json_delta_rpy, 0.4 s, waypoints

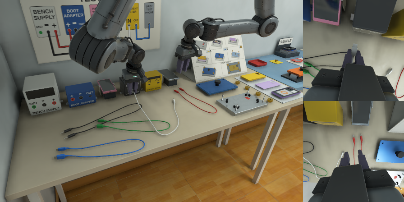R 227 -84 147, 17 -1 -99, -3 -100 0, 29. L 316 164 72, 25 -7 -97, -26 -96 0, 15. Base. Camera -410 654 543, 65 -55 -52, -64 -77 1

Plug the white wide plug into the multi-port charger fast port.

{"right": {"position": {"x": 0.0, "y": 0.3, "z": -0.1}, "rotation": {"roll": 0.3, "pitch": -0.3, "yaw": 0.0}}, "left": {"position": {"x": -0.7, "y": -36.0, "z": -12.3}, "grip": 0.00}, "base": {"forward": 0.2, "left": 0.1, "turn_left": 0.0}}
